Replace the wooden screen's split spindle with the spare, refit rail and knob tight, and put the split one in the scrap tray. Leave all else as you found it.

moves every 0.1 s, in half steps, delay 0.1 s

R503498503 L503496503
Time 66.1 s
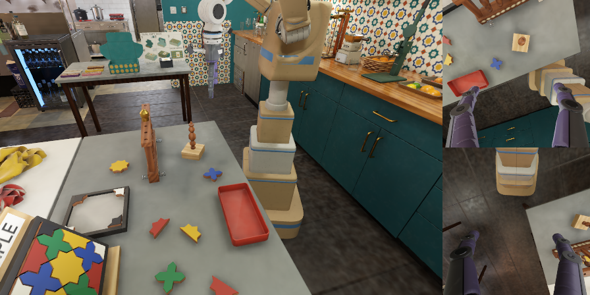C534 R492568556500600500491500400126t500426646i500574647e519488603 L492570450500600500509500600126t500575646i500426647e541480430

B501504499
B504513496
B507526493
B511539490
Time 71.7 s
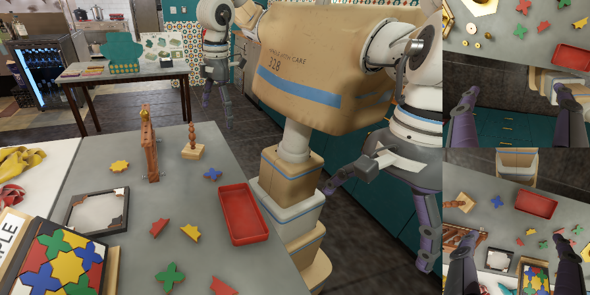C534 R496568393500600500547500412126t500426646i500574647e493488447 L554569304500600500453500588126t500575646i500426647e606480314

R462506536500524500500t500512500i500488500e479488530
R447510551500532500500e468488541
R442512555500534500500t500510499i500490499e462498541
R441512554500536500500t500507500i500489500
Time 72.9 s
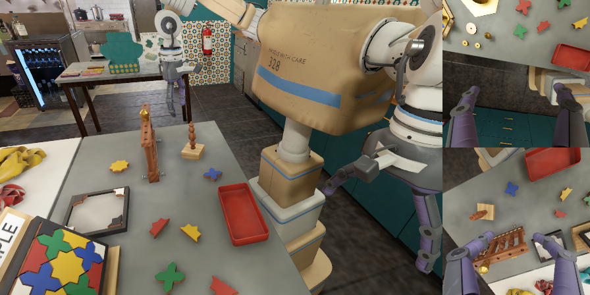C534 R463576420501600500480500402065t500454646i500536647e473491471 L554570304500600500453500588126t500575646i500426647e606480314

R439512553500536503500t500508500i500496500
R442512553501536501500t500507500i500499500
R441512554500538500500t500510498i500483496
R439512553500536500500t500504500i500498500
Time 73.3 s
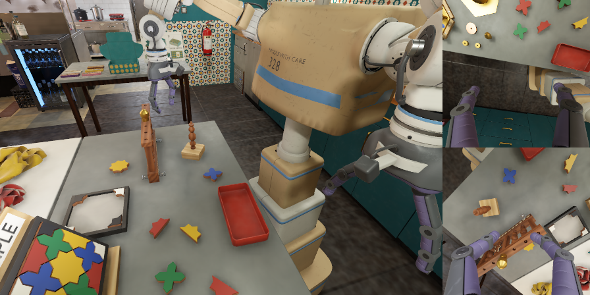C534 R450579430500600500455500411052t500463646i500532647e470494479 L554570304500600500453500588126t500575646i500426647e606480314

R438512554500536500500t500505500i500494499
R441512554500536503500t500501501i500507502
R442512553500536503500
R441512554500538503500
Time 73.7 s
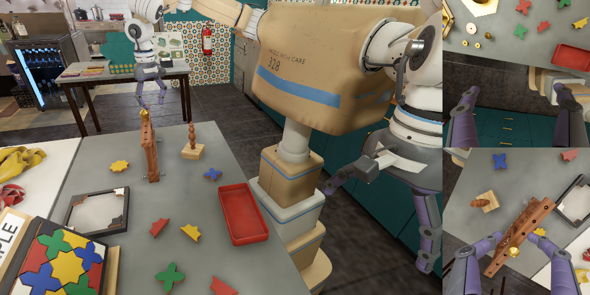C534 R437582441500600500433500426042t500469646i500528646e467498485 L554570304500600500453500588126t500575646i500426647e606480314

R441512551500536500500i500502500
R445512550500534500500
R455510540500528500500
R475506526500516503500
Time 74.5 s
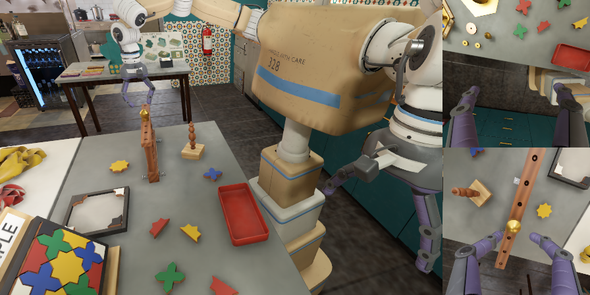C534 R423585453500600500414500449046t500469646i500531647e465502486 L554570304500600500453500588126t500575646i500426647e606480314

hold
hold
R504496504
hold
R504496504
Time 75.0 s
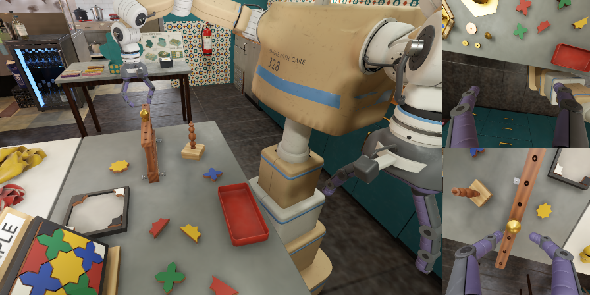C534 R423585453500600500414500449046t500469646i500531647e465502487 L554570304500600500453500588126t500575646i500426647e606480314

hold
hold
R506508503500510500500
R507516504500522500500
R509522506500528500500
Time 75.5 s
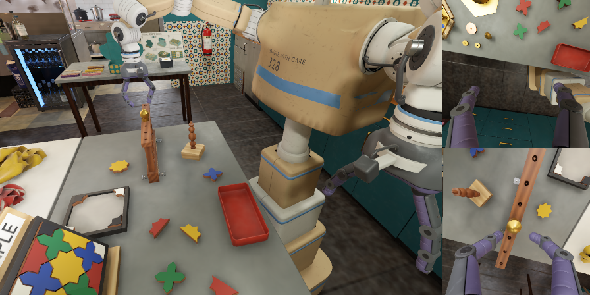C534 R423585453500600500413500451046t500469646i500531647e465502487 L554569304500600500453500588126t500575646i500426647e606480314

R507524504500528500500
R507530504500524500500
R506534503500516500500
R504532501
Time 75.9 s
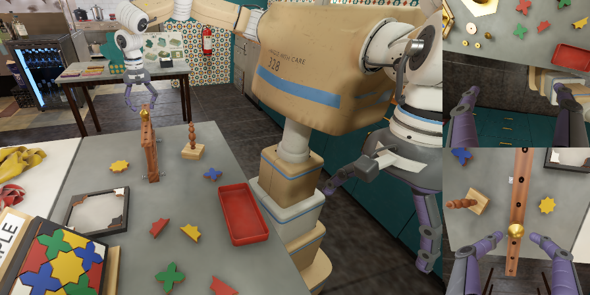C534 R424590453500600500406500467046t500469646i500531647e463506489 L554569304500600500453500588126t500575646i500426647e606480314

R503528503
R503516503499500501500
hold
hold
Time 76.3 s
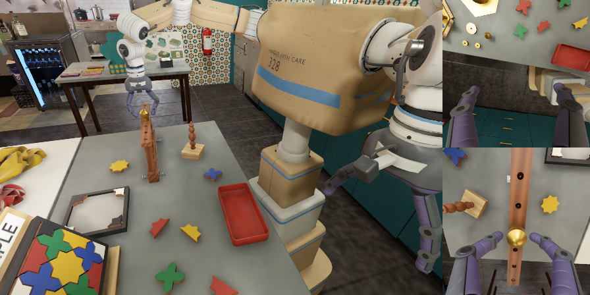C534 R424597453500600500404500471046t500469646i500531647e462510489 L554570304500600500453500588126t500575646i500426647e606480314

hold
R501496501t500505500i500495500
R501496501499498499500
Rt500505500i500495500
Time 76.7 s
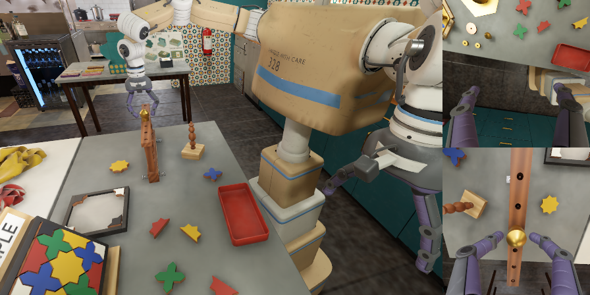C534 R424597453500600500404500471042t500471646i500529647e462510489 L554570304500600500453500588126t500575646i500426647e606480314

R503498503500496500500t500505500i500495500
Rt500505500i500495500
R501496501500496500500t500505500i500495500
Rt500501500i500499500
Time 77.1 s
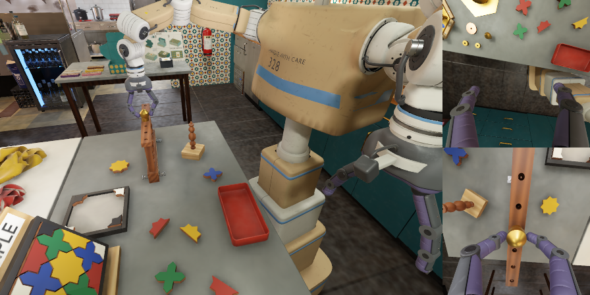C534 R424597453500600500405500469031t500476646i500524647e462510489 L554570304500600500453500588126t500575646i500426647e606480314

R503498503500498500500t500516494i500477491
R503498503500498500500t500531485i500458476
R503498503500496500500t500540475i500447461
R503496503500492500500t500539476i500448462
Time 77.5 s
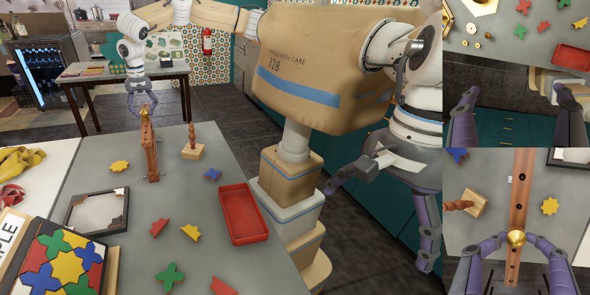C534 R424597453501600500406501467027t500478646i500522646e462510489 L554570304500600500453500588126t500575646i500426647e606480314

R501496501499486501500i500448462
R500496503499468501500
R500496503500448500500
R501496501500420500500
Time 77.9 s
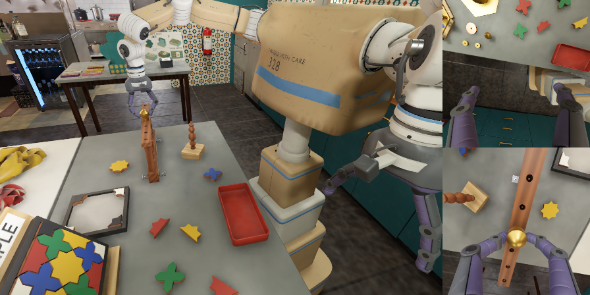C534 R424597453500600500412500452026t500479645i500522646e462510489 L554569305500600500453500588126t500575646i500426647e606480314

R501494501500398500500
R501494501500386500500e501498493
R501494501500384500500
R501494501499384501500e500500494
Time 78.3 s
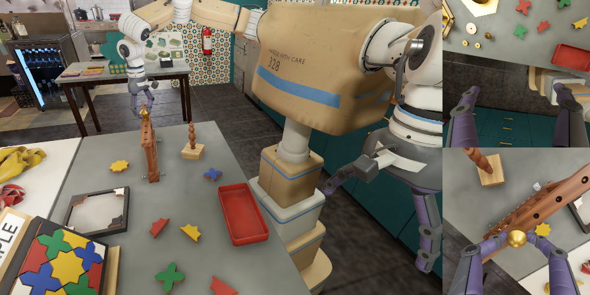C534 R424597453500600500465500406026t500479645i500522646e463508488 L554569305500600500453500588126t500575646i500426647e606480314

R501494501499382501500
R501494501500384500500e500504492
R503494500500384500500
R503494500500384500500e500504492
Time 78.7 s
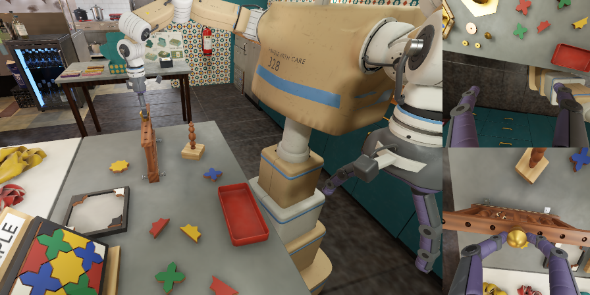C534 R424597454500600500546500411026t500479645i500522646e463508489 L554569305500600500453500588126t500575646i500426647e606480314

R503494500500384500500
R503494500499384501500e499506490
R503494500499386501500
R503494500499384501500e500502494
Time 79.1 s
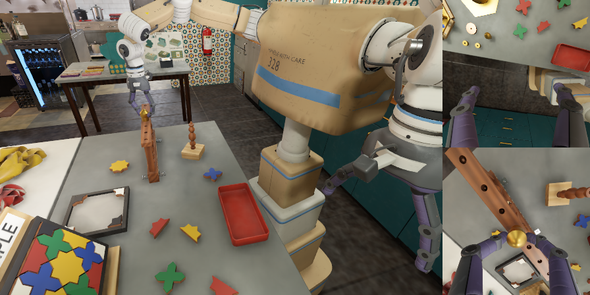C534 R424597453500600500596500473026t500479645i500522646e463508488 L554569305500600500453500588126t500575646i500426647e606480314

R504494501500384500500e500504492
R504494501500382500500e500504494
R504494501500386500500e500504494
R504494501499384501500
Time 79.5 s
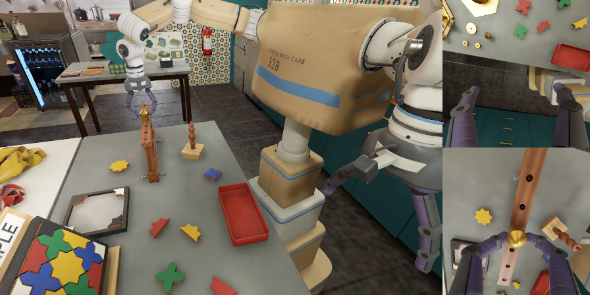C534 R424597453501600500585499553026t500479645i500522646e463508488 L554569304500600500453500588126t500575646i500426647e606480314

R504494501499386501500e500502494
R504494501499384501500
R504494501500384500500e500504494
R503494503500386500500
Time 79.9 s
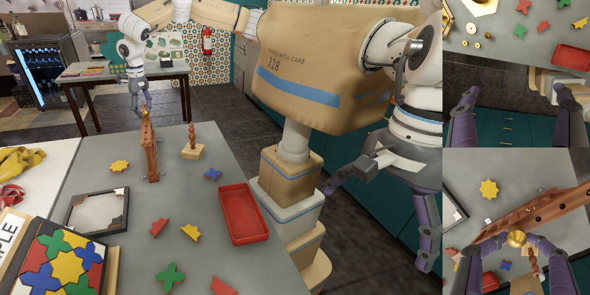C534 R424597453500600500519500598026t500479645i500522646e463507488 L554569305500600500453500588126t500575646i500426647e606480314

R503494503500392500500e501500493
R504494504499430501500
R503494503499472501500
hold
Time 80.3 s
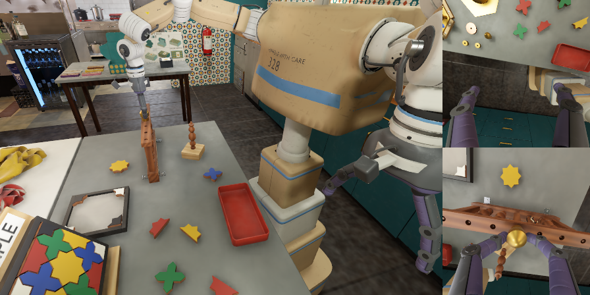C534 R424597453500600500459500591026t500479645i500522646e463507488 L554570304500600500453500588126t500575646i500426647e606480314

hold
R501494504499502499500t500530485i500456475
Rt500511496i500483494
R501494504500504500500t500499500i500501500
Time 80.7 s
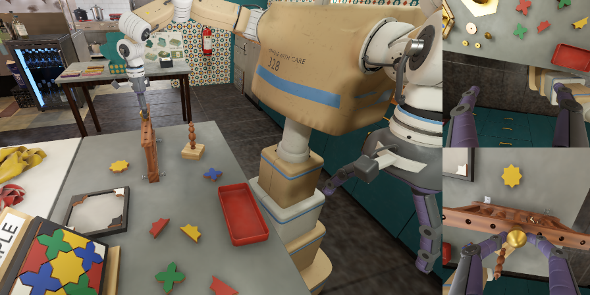C534 R424597453500600500459500591026t500479645i500522646e463507488 L554570304500600500453500588126t500575646i500426647e606480314

R503496503500508500500t500497500i500503500
R503496503500526500500t500496500i500505500
R503498503500548500500t500494500i500506500
R503498503500576500500t500494500i500506500
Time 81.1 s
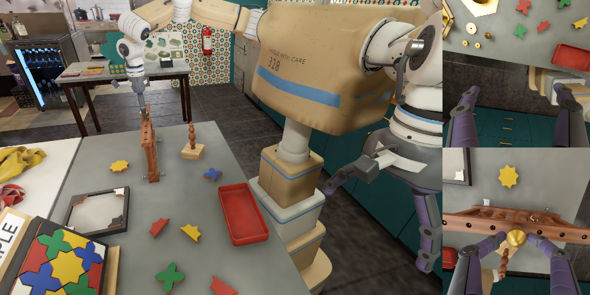C534 R424596453500600500471500596035t500474645i500526646e463507488 L554569304500600500453500588126t500575646i500426647e606480314

R503498503500596500500i500503500
R503498503500606500500
R503498503500608500500
R503500503500610500500t500500501e499510493
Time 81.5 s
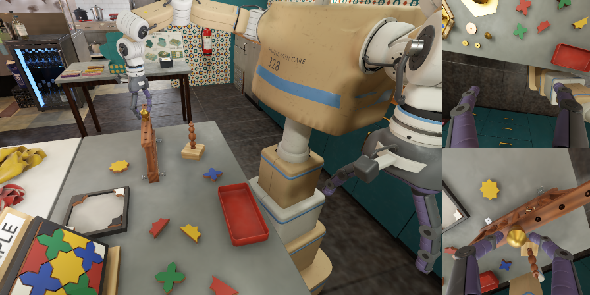C534 R424596453500600500537500593044t500469645i500530646e462510489 L554570304500600500453500588126t500575646i500426647e606480314

R503498503500610500500e501498490
R504498501500608500500
R503496503500608500500e500504492
R503498503500610500500e500502492
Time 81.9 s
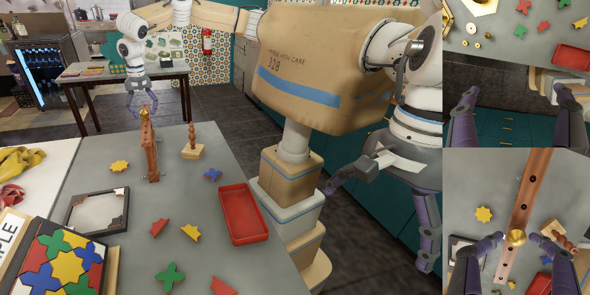C534 R424597453500600500591500541044t500469646i500530646e462511489 L554570304500600500453500588126t500575646i500426647e606480314

R503498503500610500500e500502492
R503498503499610499500e500502492
R503498503499608499500e500502492
R503498503500608500500
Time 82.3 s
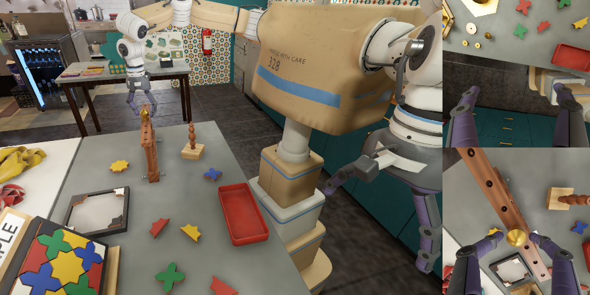C534 R424597453500600500594500465044t500469646i500530646e462511489 L554570304500600500453500588126t500575646i500426647e606480314

R503498503500608500500e500504492
R503498503500610500500e501498490
R503496503500608500500
R503496503500608500500e500502492
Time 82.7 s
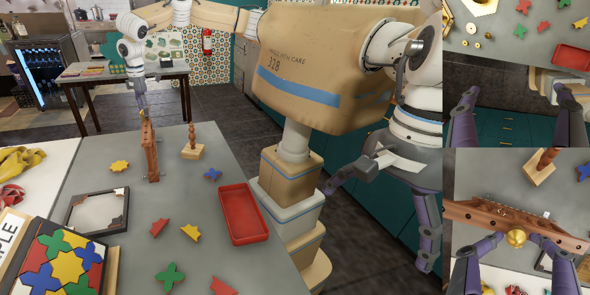C534 R424597453500600500543500410044t500469646i500530646e462511489 L554570304500600500453500588126t500575646i500426647e606480314

R503498503500610500500e501498493
R503498503500608500500e501498490
R503498503499610499500e500504492
R503496503500608500500
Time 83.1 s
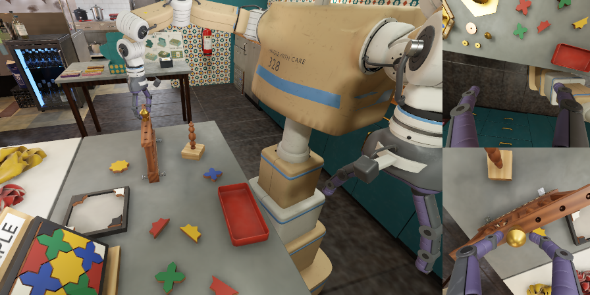C534 R424597453500600500467500406044t500469646i500530646e462511489 L554570304500600500453500588126t500575646i500426647e606480314

R503498503500608500500e500502494
R503500503500608500500
R503498503500602500500e501498493
R503498503500566500500
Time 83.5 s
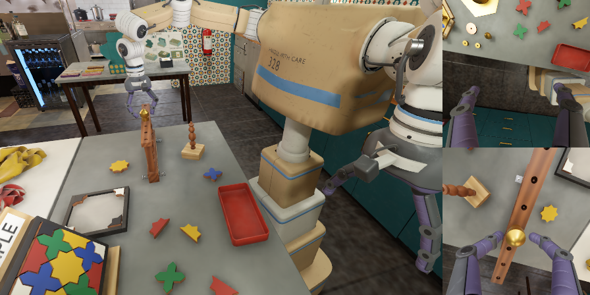C534 R424597453500600500410500455044t500469646i500530646e462512489 L554569304500600500453500588126t500575646i500426647e606480314

R503496503500526500500
hold
R503498503
Rt500506500i500496501
R501498501499498501500
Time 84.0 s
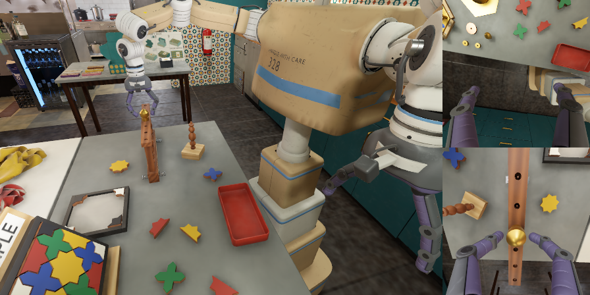C534 R424596453501600500403501474044t500469646i500530646e462511489 L554569304500600500453500588126t500575646i500426647e606480314

Ri500496500
R503498503499498501500t500506500i500494500
R503498503499498501500t500501500i500494500
R503498503500496500500
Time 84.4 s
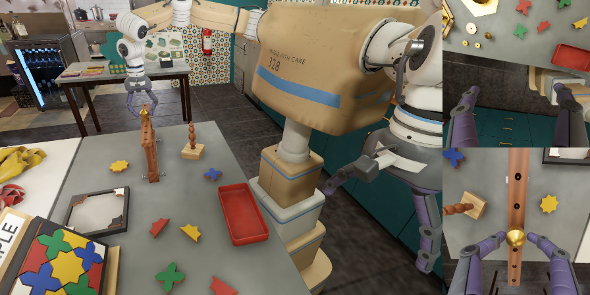C534 R424597453500600500404500473034t500475646i500526647e462511489 L554570304500600500453500588126t500575646i500426647e606480314

R501498501500496500500t500503499i500498499
R503498503500492500500t500519493i500477490
R503498503500486500500t500534484i500458476
R503498503500468500500t500542475i500447462
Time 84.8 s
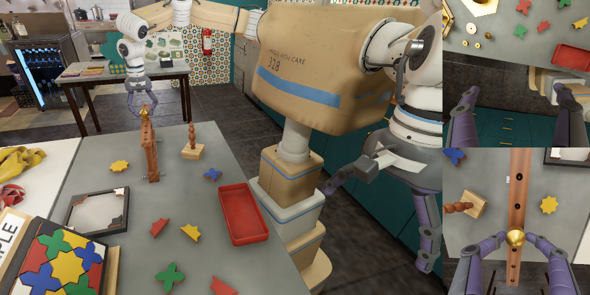C534 R424597453500600500405500470029t500476646i500522646e462511489 L554570304500600500453500588126t500575646i500426647e606480314

R501498501499448501500
R501496501499420501500
R501496501500396500500t500539476e506480489
R501496501500384500500
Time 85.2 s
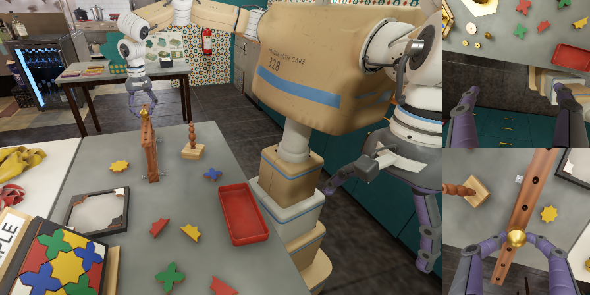C534 R424597453500600499421499439026t500479645i500522646e462510490 L554569305500600500453500588126t500575646i500426647e606480314

R501496501501380501500e501496490
R501496501500382503500
R501496501500380500500e500504494
R501496501500382500500
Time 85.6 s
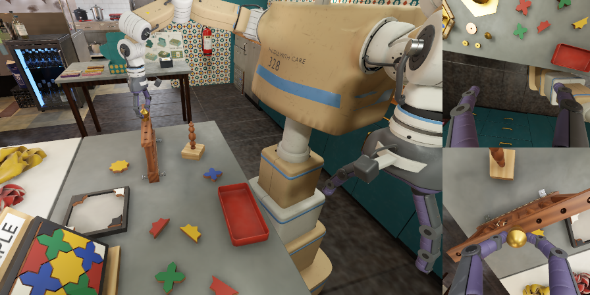C534 R424597453500600499491499400026t500479645i500522646e463508489 L554569304500600500453500588126t500575646i500426647e606480314

R503496500501384501500e500504492
R503496500501382501500
R503496500500382500500e500504492
R503496500500384500500e499510496
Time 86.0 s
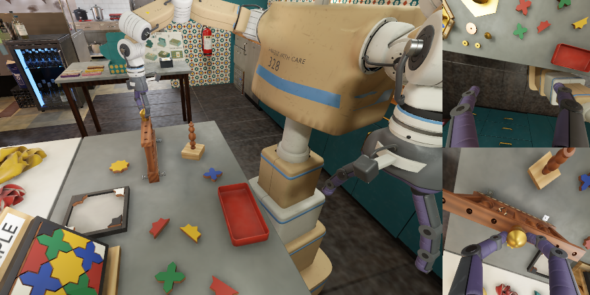C534 R424597453500600500569500427026t500479645i500522646e463507489 L554569305500600500453500588126t500575646i500426647e606480314

R503496500499384501500
R503496500500382503500e500502494
R503496500500382503500
R504496501501384501500e500502492
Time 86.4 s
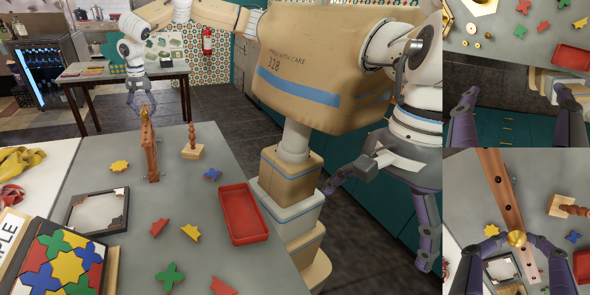C534 R424597453500600499600500502026t500479645i500522646e463508489 L554569305500600500453500588126t500575646i500426647e606480314

R504496501501382501500
R504496501500380500500e500504494
R504496501499384501500e499508499
R503496503499384501500
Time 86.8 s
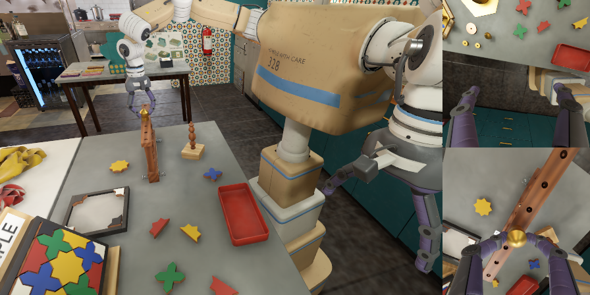C534 R424597453500600500566500575026t500479645i500522646e463507488 L554570304500600500453500588126t500575646i500426647e606480314

R503496503499384501500e500500494
R503496503499384501500e499504496
R503496503499390501500
R503496503500428500500
